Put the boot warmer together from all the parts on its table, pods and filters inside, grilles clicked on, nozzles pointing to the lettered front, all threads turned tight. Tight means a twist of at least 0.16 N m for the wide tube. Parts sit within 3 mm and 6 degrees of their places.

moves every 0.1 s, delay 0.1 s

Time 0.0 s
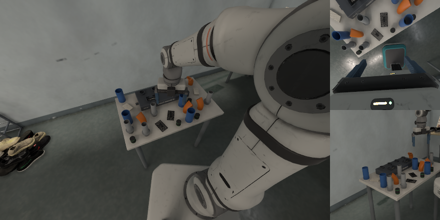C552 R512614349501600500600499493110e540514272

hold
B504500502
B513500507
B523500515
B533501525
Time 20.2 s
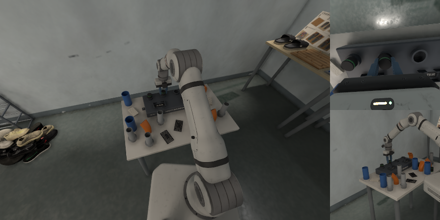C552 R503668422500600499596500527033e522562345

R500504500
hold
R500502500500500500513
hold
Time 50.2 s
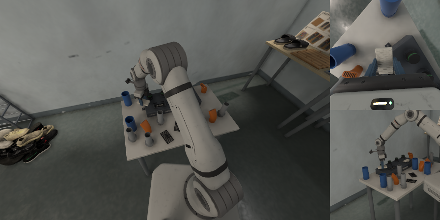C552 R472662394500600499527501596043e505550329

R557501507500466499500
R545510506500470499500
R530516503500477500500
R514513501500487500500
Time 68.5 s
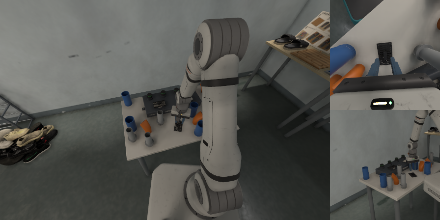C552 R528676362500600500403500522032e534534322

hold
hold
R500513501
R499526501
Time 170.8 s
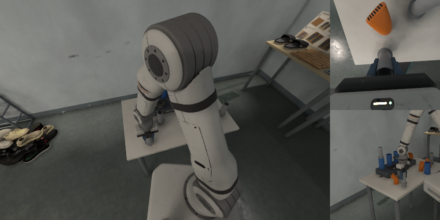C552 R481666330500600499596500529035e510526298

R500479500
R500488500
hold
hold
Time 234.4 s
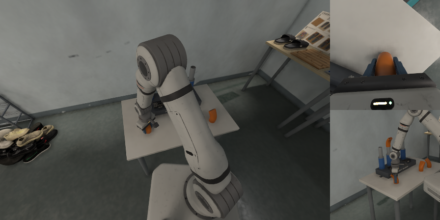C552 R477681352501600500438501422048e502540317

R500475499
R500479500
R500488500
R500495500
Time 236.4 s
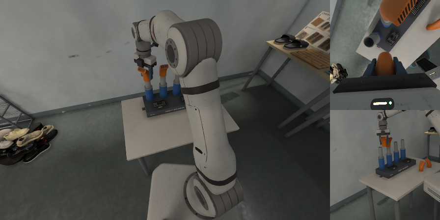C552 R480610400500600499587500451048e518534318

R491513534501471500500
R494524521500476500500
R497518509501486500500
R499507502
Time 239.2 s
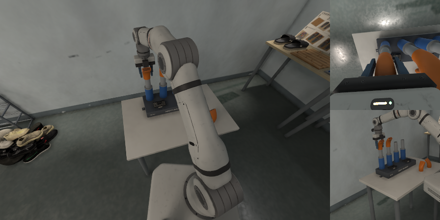C552 R477623414501600499597499526059e513548331

hold
hold
R500480500
R500458500500500500505
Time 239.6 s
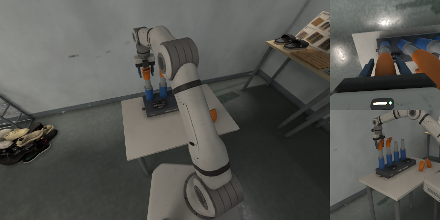C552 R477623414501600499597499526063e513548331

R500442500
R501438499499498500500
R506441497499491500500
R514451493500485500500
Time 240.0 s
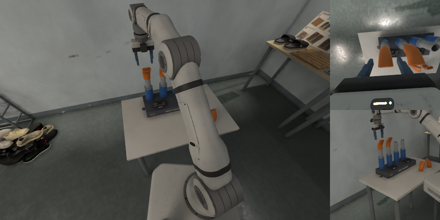C552 R478598414501600499596500529068e513546330

R526475486500482500500
R536500480500482500500
R543522476500481500500
R547533475500479500500
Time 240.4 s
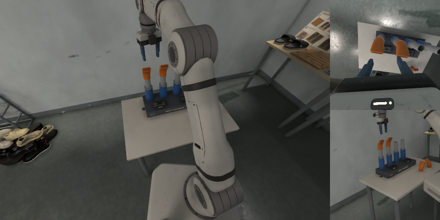C552 R490591407501600499585500552068e520538323

R548538474500477500500
R547539474500477500500
R547539473500477500500
R547539474500477499500
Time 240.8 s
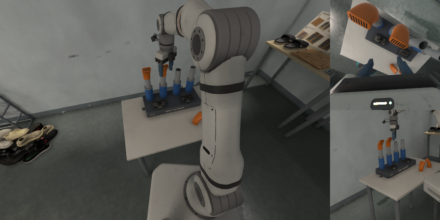C552 R509608396500600499563500578068e530527311

R548539474500477499500
R547539474499478499500
R547538474500478499500
R547538474500477500500
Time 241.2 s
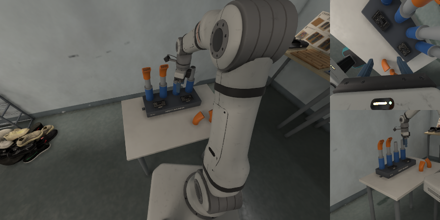C552 R530625385501600499534501594068e537523305

R547538473500477500500
R547540474500477499500
R542545477500477499500
R536548480500478499500
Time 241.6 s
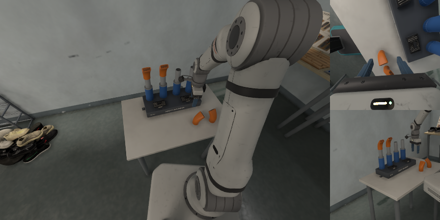C552 R549642374501600499500501600068e544523304

R525546486500481499500
R514539492500485499500
R505523497500491499500
R501508499
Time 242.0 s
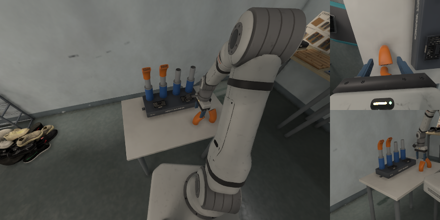C552 R558661368501600499475501597068e550527313

hold
hold
R500519500500497500500
R499537499500495500500
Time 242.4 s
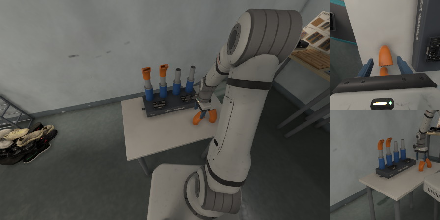C552 R558662369502600499473501596068e550528314

R500546499
R500543499
R500532499
R500519500
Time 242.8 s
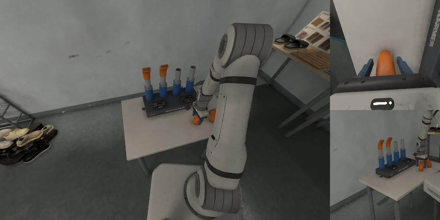C552 R558680368501600499469502595068e552538327

R500508500
hold
hold
R500500500500499500476
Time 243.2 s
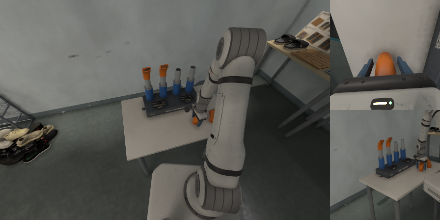C552 R558684368501600499469501595068e552541331

hold
hold
hold
hold
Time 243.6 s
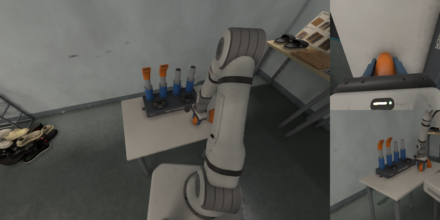C552 R558684368501600499468501595049e552541331

hold
R500498500
R500493500
R500486500
R500478500
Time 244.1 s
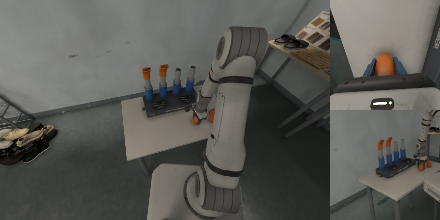C552 R558682368501600499468501595048e552540330

R500474500
R500475500
R500479500
R500487500
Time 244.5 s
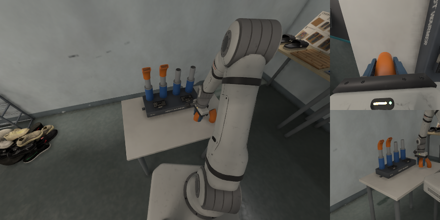C552 R558672368502600499468501595048e551534323

hold
hold
hold
R494482507500508500500
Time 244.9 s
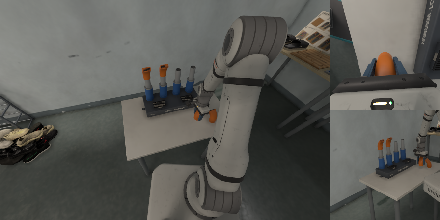C552 R558670368501600499468501595048e551532320

R488463515500516500500
R483451521500521500500
R481449524500523501500
R480448527500524501500
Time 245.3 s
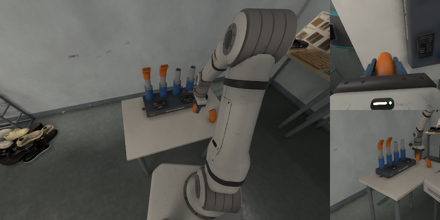C552 R553654375502600499492501600048e548528314

R479448527500524500500
R478449528500523500500
R478451530500523500500
R478453534500524501500
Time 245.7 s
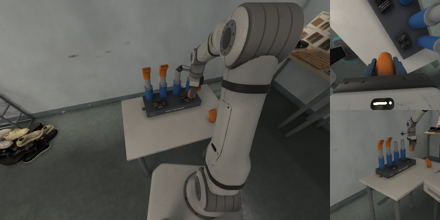C552 R544632387501600499527501596048e544525309

R478457538500524501500
R478464544500524500500
R478472549500524500500
R480485555500523500500
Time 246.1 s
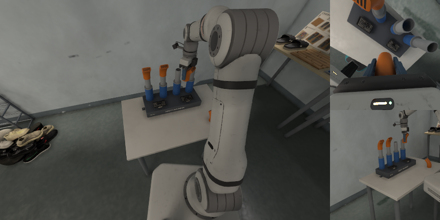C552 R535614404501600499559500581048e540528314

R483497557500523501500
R486508549501520501500
R489513537501516500500
R494509520501509500500
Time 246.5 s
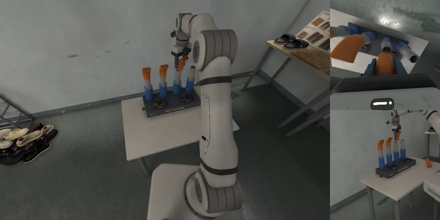C552 R528613425500600498581501558048e537543332

hold
hold
R501500499500500500500
hold
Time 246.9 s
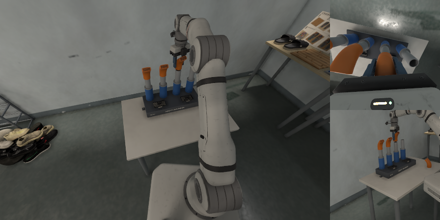C552 R527614429500600499584500554048e536548337

R501503500
R500504499
R500505499499500500500
R500504499499501499500
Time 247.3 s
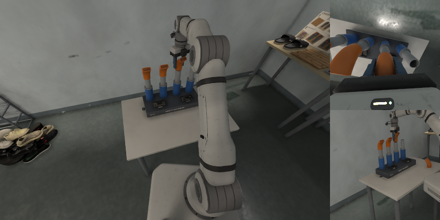C552 R527616428500600499584500554048e536548337

R501504500499506499500
R500503499500511500500
R500503500500513500500
R500502500500513500500
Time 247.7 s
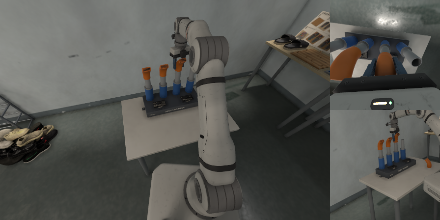C552 R528618428501600498590500544048e536549338

R500503500500513500500
R500503500500513500500
R500503499500508500500
R500505500
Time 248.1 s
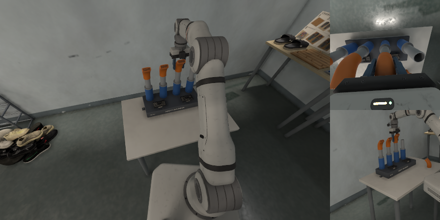C552 R528619428501600497596500527048e536549338

R500506500
R500506500
R500505499
R500505499
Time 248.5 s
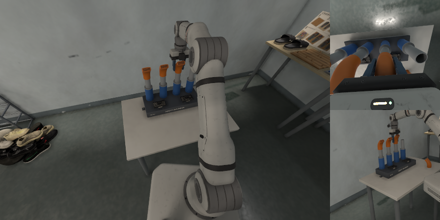C552 R528621428501600497596500526048e536550339

hold
R501501500500500500515
hold
hold
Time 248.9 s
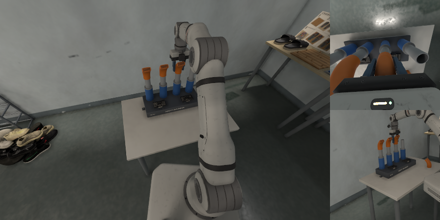C552 R528622428501600497596500526053e536549339

R500500500
hold
hold
R500479500
R500457500501501500505
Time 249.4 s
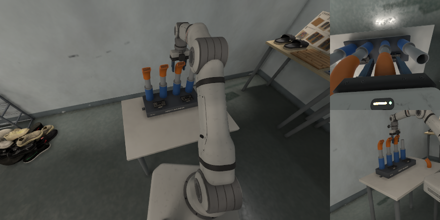C552 R528623428501600497596500526063e536550339

R500441499501507500500
R502439498500514500500
R510449492500523500500
R519465483500530500500
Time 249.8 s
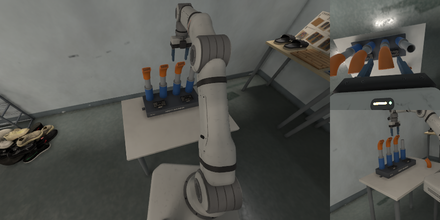C552 R528601428501600498599500516068e536547337

R530490473500536500500
R537514467500540500500
R541530463500543500500
R542535461500545500500
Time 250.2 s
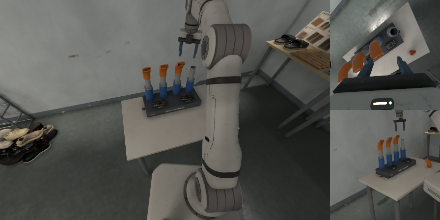C552 R539596418500600499594500466068e541536326

R542537461500547500500
R542538462500547500500
R542538462500546499500
R541537462499546499500
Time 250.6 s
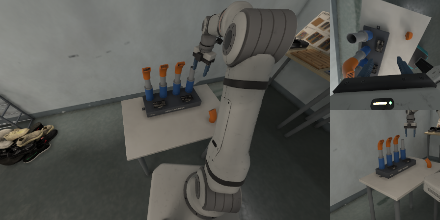C552 R557611401499600500551500414068e548527313

R541537462499546500500
R541538462500546500500
R540541463500546499500
R536544466500547499500
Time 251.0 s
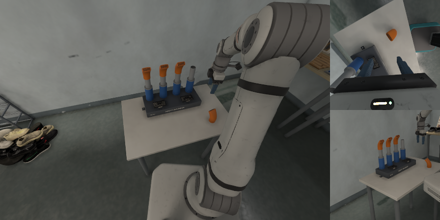C552 R574628385500600500485500401068e554525307

R529551474500547500500
R522557481500545500500
R513553489500536499500
R505542494500526499500
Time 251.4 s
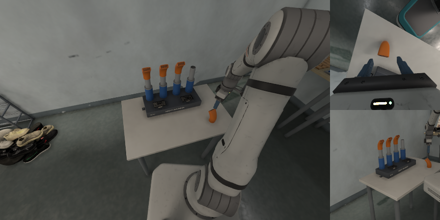C552 R587650373500600500426500433068e562528311

R500523498500514500500
hold
R500500500
hold
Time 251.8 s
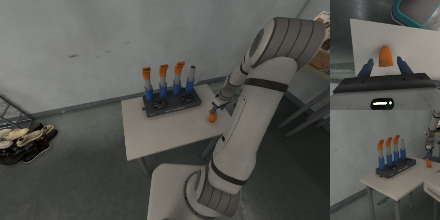C552 R588661372500600500412500453068e565532316

R500503500
R500518500
R499535501
R499545501
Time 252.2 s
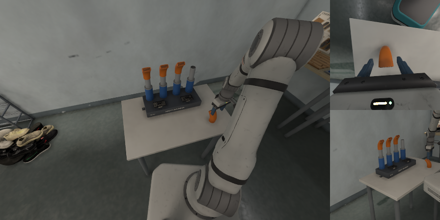C552 R589664372500600500412500453068e566534319

R499543500
R500532499
R500519500
R500508500
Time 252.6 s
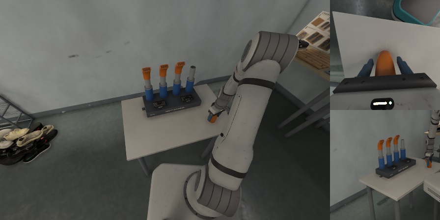C552 R588682372500600500412500452068e570543328

hold
hold
R500500500500500499476
hold
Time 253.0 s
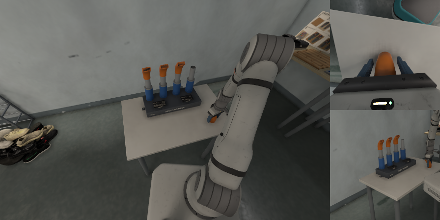C552 R588684372500600500412500452068e570545330

hold
hold
hold
hold
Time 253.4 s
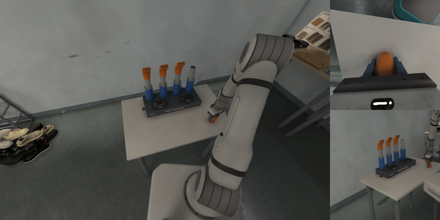C552 R588684372501600500412501452048e570545330

R500498499
R500493499
R500486500
R500479500
R500474500
